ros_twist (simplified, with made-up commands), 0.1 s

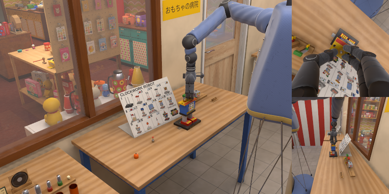R 574 -268 197, 0 0 -100, -21 98 0, 12, tips 0 -19 176, 15 17 178, -15 15 178. Base. Camera 20 1373 1000, 43 -80 -42, -89 -46 -5

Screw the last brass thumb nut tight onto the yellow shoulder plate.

twist: {linear: {x: 0.000, y: 0.000, z: 0.000}, angular: {x: 0.00, y: 0.00, z: 0.00}}
gripper: {position: 0.015}
thumb: {thumb_x: 0.000, thumb_y: -0.020, thumb_z: 0.003}
index: {index_x: 0.000, index_y: 0.019, index_z: 0.004}
middle: {middle_x: 0.000, middle_y: 0.024, middle_z: 0.004}
cmd_vel: {linear: {x: 0.000, y: 0.000}, angular: {z: 0.00}}
